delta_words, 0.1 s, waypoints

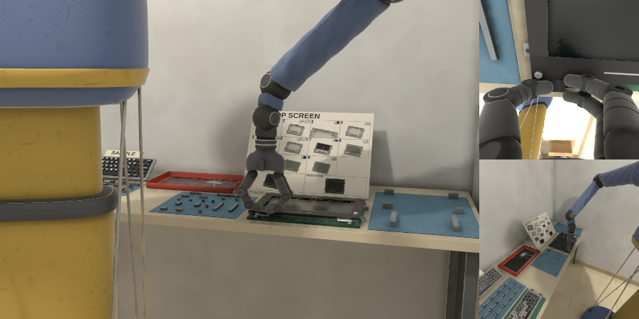R 70 428 1538, -1 100 -5, 96 0 -28, 16, tips 0 -22 159, 15 17 159, -15 17 160. Base. Camera 442, 0 18 98, 100 0 0

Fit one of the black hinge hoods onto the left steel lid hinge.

R down 2 tipaway 0 open 7t500496500i500504500m500504500 B500500500
